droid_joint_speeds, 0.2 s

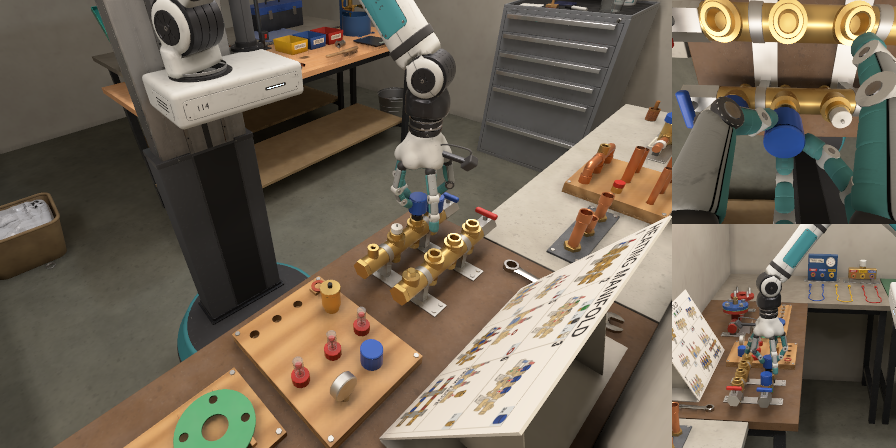R joints -22 41 100 0 38 161, 564 210 125, 0 0 -100, -75 -66 0, 32, tips 0 -23 145, 90 -29 145, 14 20 145, -14 20 146, -89 -29 145. Torso joints 785. Base. Camera 997 -326 585, -64 47 -61, 62 78 -5

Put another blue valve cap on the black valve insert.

[0.00, 0.14, -0.03, 0.00, -0.11, 0.00, 0.89, 0.000, 0.000, 0.000, 0.000, 0.000, 0.000, 0.000, 0.000, 0.000, 0.002, 0.001, -0.005, 0.000, 0.000, 0.000, 0.000, 0.000, 0.000, 0.00]
